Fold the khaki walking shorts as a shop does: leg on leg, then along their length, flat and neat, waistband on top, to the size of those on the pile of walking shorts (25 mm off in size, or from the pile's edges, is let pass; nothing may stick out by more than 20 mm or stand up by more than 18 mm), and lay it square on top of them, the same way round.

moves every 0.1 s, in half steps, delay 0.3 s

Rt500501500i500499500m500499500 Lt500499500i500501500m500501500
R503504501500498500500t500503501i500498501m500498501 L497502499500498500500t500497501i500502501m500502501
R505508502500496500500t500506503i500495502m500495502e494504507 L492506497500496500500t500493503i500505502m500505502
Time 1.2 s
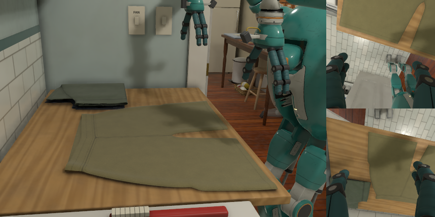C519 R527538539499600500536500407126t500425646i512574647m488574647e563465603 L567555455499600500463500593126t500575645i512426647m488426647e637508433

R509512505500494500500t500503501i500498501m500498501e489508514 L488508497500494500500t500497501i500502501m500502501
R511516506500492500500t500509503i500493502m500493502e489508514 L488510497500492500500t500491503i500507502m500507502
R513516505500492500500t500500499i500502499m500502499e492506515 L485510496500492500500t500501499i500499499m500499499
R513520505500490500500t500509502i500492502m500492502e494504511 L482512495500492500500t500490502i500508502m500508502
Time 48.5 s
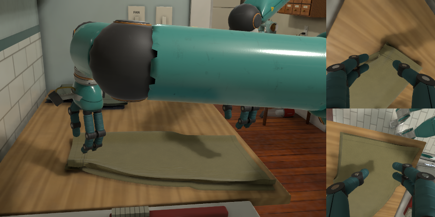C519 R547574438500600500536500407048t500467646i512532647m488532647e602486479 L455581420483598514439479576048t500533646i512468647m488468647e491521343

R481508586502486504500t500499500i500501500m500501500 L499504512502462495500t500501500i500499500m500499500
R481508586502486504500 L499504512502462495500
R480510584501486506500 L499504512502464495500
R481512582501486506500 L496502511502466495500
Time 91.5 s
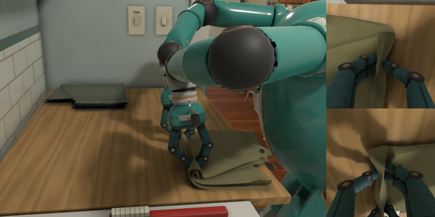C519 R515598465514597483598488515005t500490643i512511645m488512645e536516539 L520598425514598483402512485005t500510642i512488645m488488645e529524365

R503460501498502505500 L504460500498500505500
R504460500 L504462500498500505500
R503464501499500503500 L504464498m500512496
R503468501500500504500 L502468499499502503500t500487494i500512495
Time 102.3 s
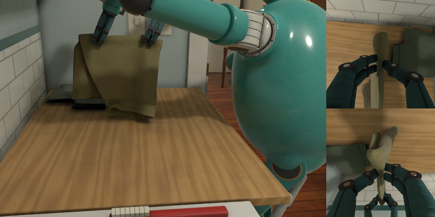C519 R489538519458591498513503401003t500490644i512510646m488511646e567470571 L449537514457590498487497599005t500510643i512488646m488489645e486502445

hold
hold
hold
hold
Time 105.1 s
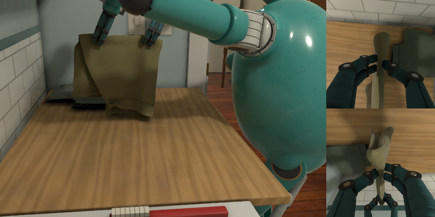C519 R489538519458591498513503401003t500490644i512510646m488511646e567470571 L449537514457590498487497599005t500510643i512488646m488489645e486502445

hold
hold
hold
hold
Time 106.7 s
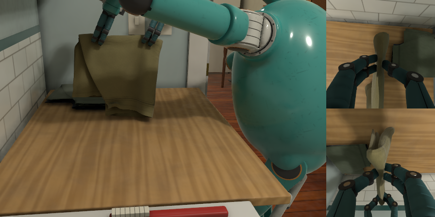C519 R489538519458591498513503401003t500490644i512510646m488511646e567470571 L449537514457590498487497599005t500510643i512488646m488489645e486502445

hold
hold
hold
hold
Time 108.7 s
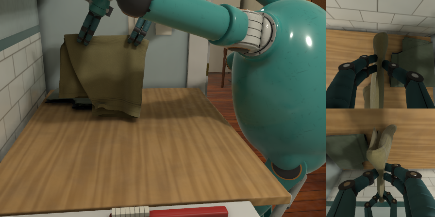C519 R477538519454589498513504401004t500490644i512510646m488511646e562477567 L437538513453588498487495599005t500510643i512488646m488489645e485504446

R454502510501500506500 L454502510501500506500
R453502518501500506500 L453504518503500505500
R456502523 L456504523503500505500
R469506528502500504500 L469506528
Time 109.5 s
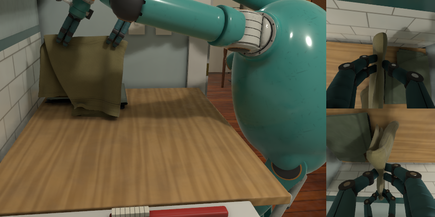C519 R459540524449586499513507401003t500490644i512510645m488511646e555491560 L419539519449586499487493599005t500510643i512488646m488489645e481507454

R493528547503500501500 L492528544504500500500
R495528546504500500500 L494528543504500500500
R495526542504500500500 L495528542
R497526541 L496528539503500501500
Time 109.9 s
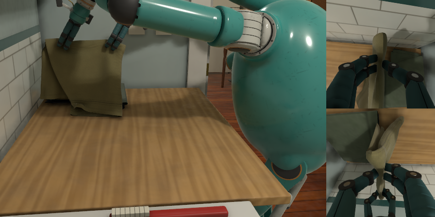C519 R457545533448586502513509401003t500490644i512510645m488511646e554492565 L417544528448585501487491599005t500510643i512488646m488489645e478510461

R496524539503500501500 L496526539504500498500
R496526539504500498500 L495526537504500498500
R495524537504500498500 L496526535
R495524536 L496526535504500500500
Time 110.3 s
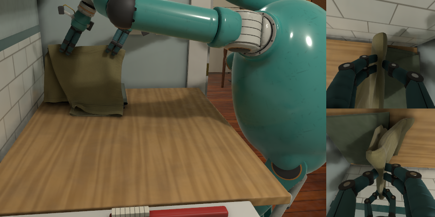C519 R456550542448586503513512402003t500490644i512510645m488511646e553494571 L416550536448585503487489598005t500510643i512488646m488489645e476513468

R496522533503500501500 L496524535
R498522534504500500500m500486494 L496522533503502501500e498506525
R497522532504500500500 L497522532504502503500
R497520530 L497520532505500502500
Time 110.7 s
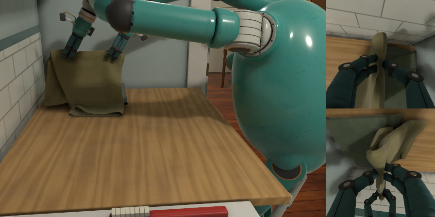C519 R455556551449586505513514402003t500490644i512510645m488510646e553496576 L415556545449586506487486598005t500510643i512488646m488489645e475516475

R497520528503502501500 L497520528
R497520528504502503500 L497518526503500501500
R498516525504500503500 L496518524503500501500
R498514523 L498518523503500501500
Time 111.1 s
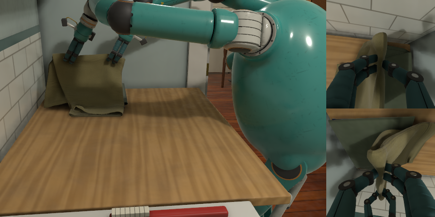C519 R454560557449586507513516402003t500490644i512510645m488510646e552498580 L414560552448585508487483598005t500510643i512488646m488489645e475518480

R499514521502500499500 L499516521503500501500
R499508512 L500508513
L500502504
hold
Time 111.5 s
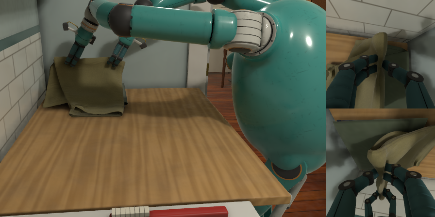C519 R453565563448585509513518403003t500490644i512510645m488510646e552499582 L413565558448585509487482597005t500510643i512488646m488489645e475520485

hold
R500500500
hold
R502502504 L499500503
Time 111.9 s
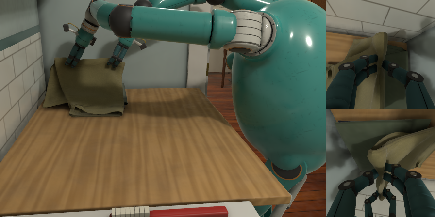C519 R453566564449585510513519403003t500490644i512510645m488510646e552500583 L413566559448585510487481597005t500510643i512488646m488489645e475521486

R502504508503500501500 L501504506
R500506515 L501506513502500499500
R501508517502498499500 L500510515502498499500
R501510522 L502512519
R500512524 L503514521
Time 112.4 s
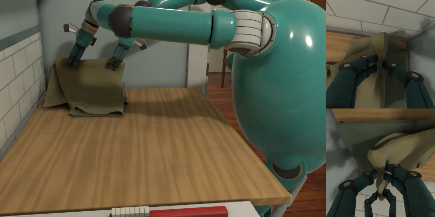C519 R453566565448585510513520403003t500490644i512510645m488510646e552500583 L413566560448585510487481597005t500510643i512488646m488489645e475521487

R502514528503498501500 L502514523503498501500
R502516528 L500516524
R500516529502498499500 L501518526502498499500
R499518531502498499500 L500520529504498498500
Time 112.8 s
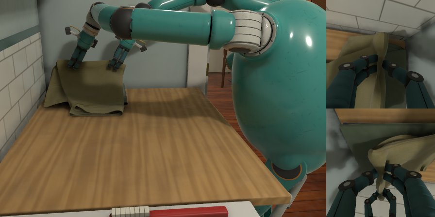C519 R453569570449585510514520403003t500490644i512510645m488510646e552502586 L413569564448585510486480597005t500510643i512488645m488489645e475523491

R500520533 L500520529
R499522531504500498500 L500522529502500499500t500486493
R499522531 L499524531504500500500
R499524531504500500500 L499526531
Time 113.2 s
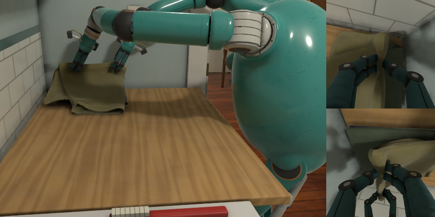C519 R453573576449585511516521404003t500490644i512510645m488510646e552504590 L413572569449585511484478596005t500510643i512488645m488489645e476525496

R498524534504498500500 L498524529504500500500
R499524531504500500500 L498522529
R498524529 L498524529504500498500
R497522526502500499500 L498524529
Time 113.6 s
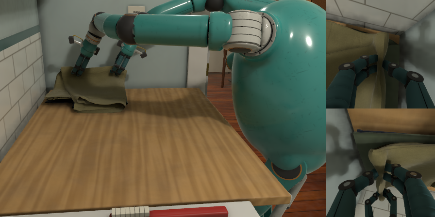C519 R453578583450585513516524404003t500490644i512510645m488510646e552507592 L413578577449585513484476596005t500511643i512489645m488489645e478528503

R497522526 L498522525
R498520523 L498520523
R497520521 L497518521
R498518519 L497518521
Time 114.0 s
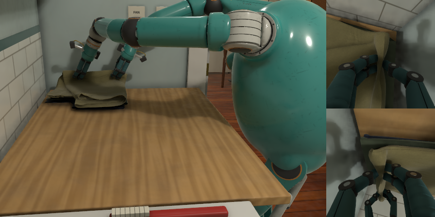C519 R452583590450585514517526405003t500490644i512510645m488510646e552512594 L412584583450585515484474595005t500511643i512489645m488489645e480531510

R498516514501502502500 L498516519
R497512512 L498514514
R498510510 L500510509
hold
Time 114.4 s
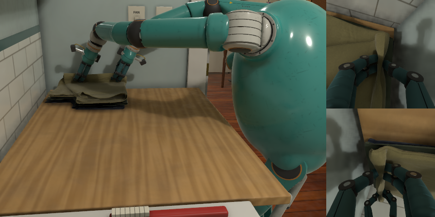C519 R452588594450585514516525405003t500490644i512510645m488510646e552516596 L412588587450585515484474595005t500511643i512489645m488489645e484533518

hold
hold
L500506504
R499504503502500499500t500515493i500489496m500488495 Lt500485493
R499502503t500513494i500491496m500490495 L498504505
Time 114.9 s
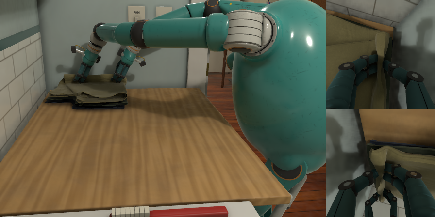C519 R451589595450585515516526405004t500489644i512510645m488510646e552518596 L411589588450585514484474595005t500511644i512489645m488489645e486534521

Rt500512495i500491497m500491496 L499502507503500501500t500487494i500510496m500510497
R498500505502500499500t500508496i500494498m500494497 L499500507t500490496i500508497m500507498
R498498505t500500499i500501500m500501499 L498502505t500492497i500506498m500506499
R499498503503500501500t500494501i500505501m500506501 L499500507504500498500t500495498i500504499m500504499
R499498503503500501500t500494501i500506501m500506501 L499498507504500500500t500502500i500498500m500498501
R498498501503500501500t500491501i500509501m500509501 Lt500508501i500493501m500493501
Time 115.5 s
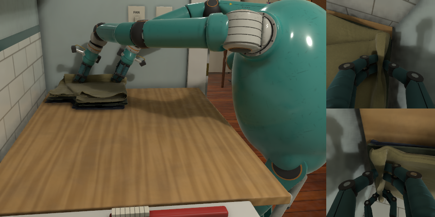C519 R451589596450585515516526405004t500489645i512511646m488510646e552518596 L411588589449585515484474595006t500511644i512489645m488489645e486534522

R500498500m500505500 L499498503503500501500m500495501
R500496500502500499500t500494500i500510500m500506500 L499498503t500510501i500491501m500491501
R500494500502500499500t500498500i500508500 L498496501t500506500i500494500m500491501
R500490500i500507500 L499490503t500503500m500492501
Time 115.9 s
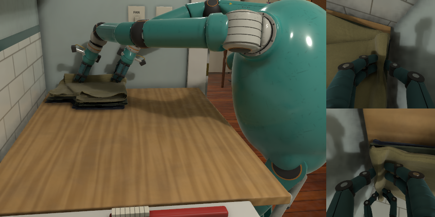C519 R451588596450585517515528405018t500482646i512516646m488517647e552517595 L411588590450585516484472595012t500515645i512486646m488485646e486534522

R501484502 L501484502i500499500m500494500
R501478502i500499501 L504478503m500497500
R502474504i500497500 L503474501i500499500m500501500
R504474503t500499500i500496500 L503474501m500503500
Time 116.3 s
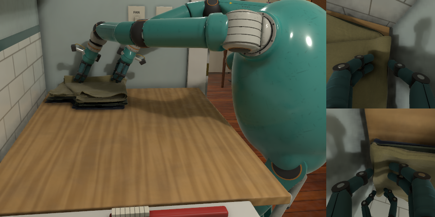C519 R451587596450585518516529406030t500476646i512524646m488522647e552516595 L411587590449585517484471594029t500524646i512478647m488478647e486533522

R504476500i500498500m500501500 L504476500500502500500t500501500
R505476497i500499500 L505476497
R506476495497502499500 L506474493497502499500i500499500m500500499
R509476491 L507476492m500499500
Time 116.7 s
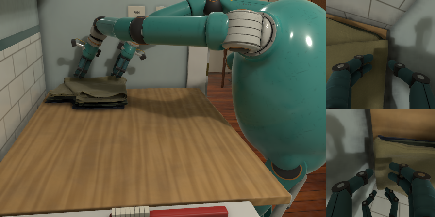C519 R452581597450585518515529406030t500477646i512524647m488522647e552512596 L412581591449585517484471594030t500524646i512477647m488475647e486530521

R510478489496502500500t500499500i500501500m500501500 L508478489497502499500t500501500i500499500
R510482484 L510482484496502500500
R509482482497502499500 L511484482
R509486482497502499500 L509488482497502499500
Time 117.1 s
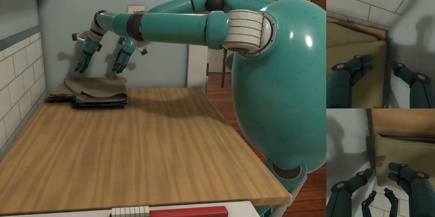C519 R453577596450585517515528405031t500476646i512524647m488523647e554507597 L413576590450585517485472595031t500524646i512477647m488477646e484527518

R509492482497502499500t500499500m500501500 L509492482t500501500i500499500m500499500
R510494484 L508494485497502499500
R507494488498502501500 L507494486
hold
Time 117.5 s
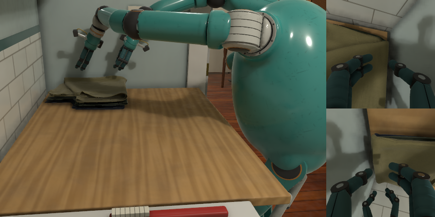C519 R455572592451585516513525404032t500475646i512524647m488524647e555503598 L415572586450585516487475596032t500525646i512476647m488476647e481525513

R502498499 L501500497
hold
R500500500
R501500497t500499500i500501500m500501500 Lt500499500i500501500m500501500
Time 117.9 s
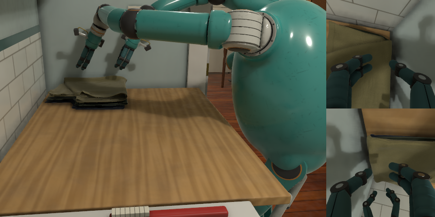C519 R457571590450585515512524404033t500474646i512524647m488525647e556500598 L417571584451586515488476596034t500526646i512475647m488475647e480525509

R507498488499500498500 L504500503502500499500
R513492476498500496500t500497500i500503500m500503500 L509500505503502496500
R519488469496500497500 L511500504502502495500t500495499i500503499m500503499
R522488463496500495500i500503500 L511500506504502494500t500497500i500503500m500503500
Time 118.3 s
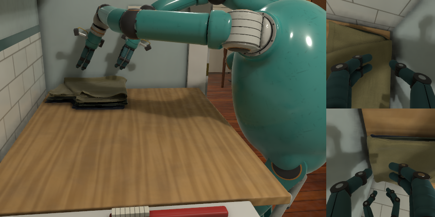C519 R457571589450586515512524404034t500474646i512525647m488525647e556500598 L417571584451586515487476596034t500526646i512475647m488475647e480525509

R524488458496500495500t500497500i500503500m500503500e507472488 L512502507506502495500t500495498i500504499m500504499
R528488452496500495500i500503500e508468485 L514502507506502495500t500498500i500502500m500502500
R532486450494500496500t500496500i500504500m500504500e507468486 L516502506506502493500t500497499i500502499m500502499
R535488446493502494500e508470485 L517504508505502491500t500493498i500505499m500505499
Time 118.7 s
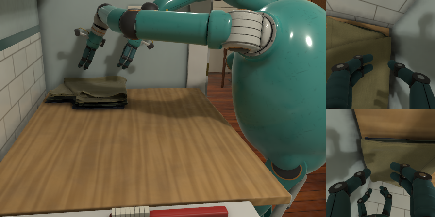C519 R461569583453587514513522403039t500471646i512527647m488528647e557496597 L419571585454587518488474596028t500523645i512478646m488478646e479525508

R536488445493502494500t500496499i500505499m500505499e507474486 L518502509506502493500t500500501i500500501m500500501
R536494441495500494500i500503499m500503499 L520506510506502493500t500496499i500503499m500504499
R538494440495500494500t500495500i500505500m500505500 L520506510507504490500t500501502i500501501m500501501
R540498439494500492500t500496500 L521506512508504489500t500499500i500502500m500502500
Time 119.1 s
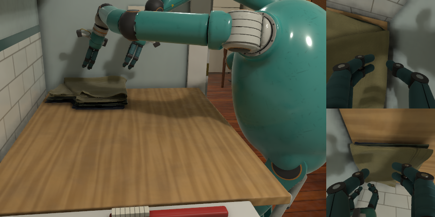C519 R468566572455589510513518402047t500468646i512531647m488531647e559489593 L423571587458588522488470595021t500518644i512481646m488481646e479526507

R538500440494500492500t500495500i500505500m500505500 L521504512509502491500t500494498i500506499m500505499
R539500442494502492500 L523504511507502492500t500497500i500504500m500504500
R536500445494502492500t500496500i500504500m500504500 L524508513507504490500t500498501i500503501
R535500448495500494500t500496500i500504500m500504500 L525508515507504490500t500499500i500501500m500501500
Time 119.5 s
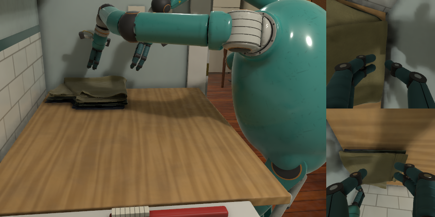C519 R476565561459591507513514402055t500464646i512535646m488535647e560484590 L427573589464589527488467594017t500517645i512482646m488483646e479527506

R533500452495500494500t500496500i500504500m500504500 L527508516507504490500t500492497i500506498m500506498
R531500452497500493500t500496500i500504500m500504500 L529506515505504491500t500499500i500501500m500501500
R529500458497500493500 L530508517505506491500t500497499i500504499m500503499
R527500463496500495500t500497500i500503500m500503500 L530508517506504493500t500503502i500500501m500500501
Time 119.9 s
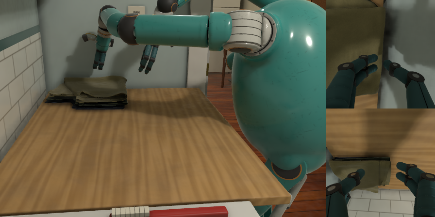C519 R485565547465594503513508401065t500458645i512540647m488540647e561481585 L432574592471590533488462592010t500514645i512486646m488486646e478529505

R521500470496500495500 L527510516506504493500t500499500i500502500m500501500
R517500474 L525510515507504490500t500501502i500500501m500500501
R509500487499500498500 L521512512505504491500t500499500i500501500
R504500494 L518514509504504494500t500494497i500505498m500505498
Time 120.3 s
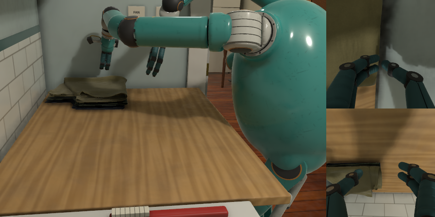C519 R492565538469595501513505401072t500454645i512544647m488544647e561479582 L439576596478590538488459590004t500510644i512490645m488489645e479531505

L512514507504504494500t500499500i500501500m500500501
L507516506504502494500t500496499i500503499m500503499
L504520505t500494498i500505498m500505498
L504528505t500503502i500498502m500499501
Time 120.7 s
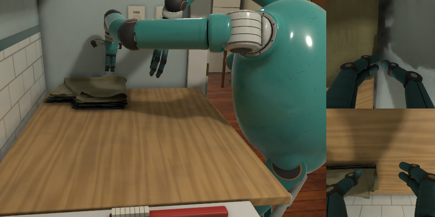C519 R494565534470596500513504401075t500453645i512545646m488545647e561479580 L444578599484589542489456589001t500509644i512491646m488490646e479533505

L504532503i500496502
L503534501502500499500
L500530500
L500528500
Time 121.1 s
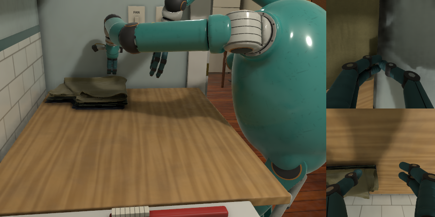C519 R494565534470596500513504401075t500453645i512545646m488545647e561479580 L445582600487589544488455589000t500505643i512494644m488494645e479536506

L500518500
hold
Lm500494503
Li500496502m500493503
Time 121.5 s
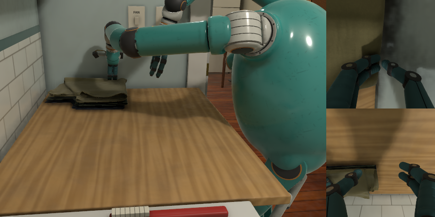C519 R494565534470596500513504401075t500453645i512545646m488545647e561479580 L445589601487588545488454588001t500510646i512492646m488493645e480539505

Lm500491503
L500496496i500495502m500490503
L499480494i500495502m500490504
L498468492i500495502m500490504
L498462490
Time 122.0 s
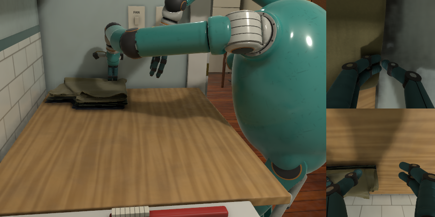C519 R494565534470596500513504401075t500453645i512545646m488545647e561479580 L446589601487588545488454588000t500511646i512493646m488495645e480539505

L494468483498500501500i500501500m500499500
L493476477i500502499m500504498
L488480466497500499500m500505498
L485484454m500504499
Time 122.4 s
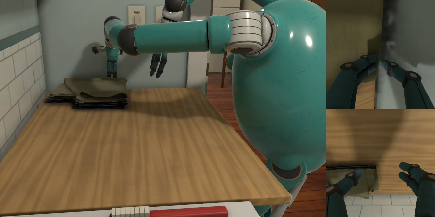C519 R494565534470596500513504401075t500453645i512545646m488545647e561479580 L445583599487589544488454588007t500511646i512488648m488484649e479536504

L482486442497500499500
R500500500 L479488432496500500500
L477488427
L475490423497502499500
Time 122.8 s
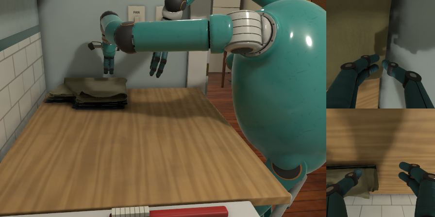C519 R494565534470596500513504401075t500453645i512545646m488545647e561479580 L443579590487590543488456589004t500511646i512490647m488489647e477534498

L475496423495502498500
L478498429
L480500434497500499500
L480502439495500498500
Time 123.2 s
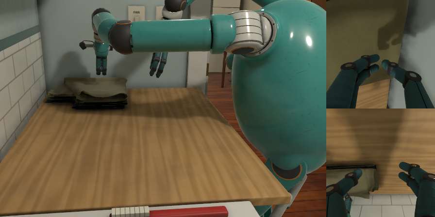C519 R494565534470596500513504401075t500453645i512545646m488545647e562479581 L438576574488591540488458590004t500511646i512490647m488490647e475532484

L482504442
L481506445496500497500
L483508449495500498500
L483508450
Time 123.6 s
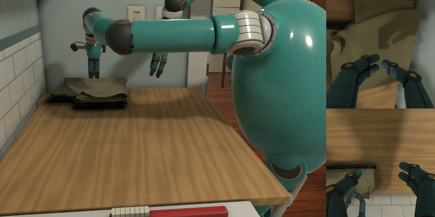C519 R494565534470596500513504401075t500453645i512545646m488545647e562479581 L434576559489592537488461591004t500511646i512490647m488490647e475531473

L486508456497502499500
L488508459497500499500
L488508466497500499500
L491510471497500499500
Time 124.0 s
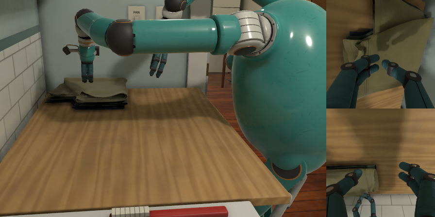C519 R494565534470596500513504401075t500453645i512545646m488545647e562479581 L431578548490593535488464592004t500511646i512490647m488490647e476530466

L492506479
hold
hold
L501502502
